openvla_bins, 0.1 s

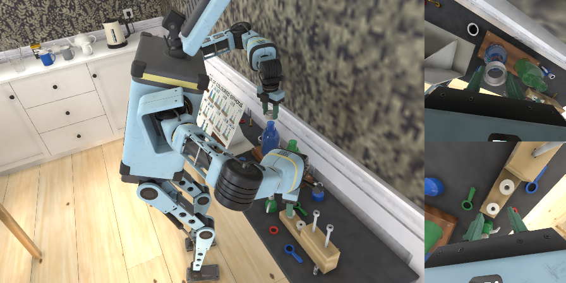R 281 232 1041, 11 79 60, -37 59 -72, 52. L 250 -117 1252, 12 78 61, 61 42 -67, 45. Base. Camera 941, -11 -79 -61

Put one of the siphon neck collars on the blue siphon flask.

128 128 128 128 128 128 121 129 132 131 128 128 128 80 128 128 128
